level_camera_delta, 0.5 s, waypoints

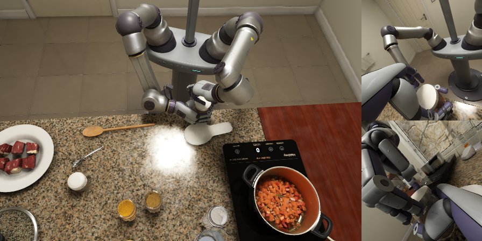R 175 879 534, 87 19 45, 46 -1 -89, 21, tips 17 25 134, 24 64 135, 5 59 136, -13 69 133. L 135 817 519, 0 100 1, 74 1 -67, 71, tips 17 -9 137, 27 -97 138, 5 -97 138, -11 -30 87. Camera 945, 5 88 47, 100 -6 0

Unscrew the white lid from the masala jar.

R500500500501500500485t502530492i499485495m500492496r500495498 L500509500500500500497t500498500i500504500m500505500r500500500
